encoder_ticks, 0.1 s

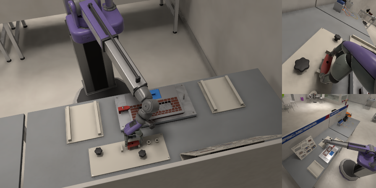R joints -8 79 314 -40 -80 120, 872 -7 42, 26 -4 -97, -16 -99 0, 33, tips 15 11 122, 17 84 123, 6 34 82, -8 30 74, -17 31 65. Torso joints 701. Base. Camera 1583 -179 1283, -62 20 -76, 36 93 -4
1954,2950,314,1593,1134,3410,33,15,11,122,17,84,123,6,34,82,-8,30,74,-17,31,65,701,0,0,2048

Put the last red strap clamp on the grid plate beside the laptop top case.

1950,2970,301,1593,1137,3374,18,18,46,113,18,48,118,6,33,78,-8,29,70,-16,30,62,701,0,0,2048
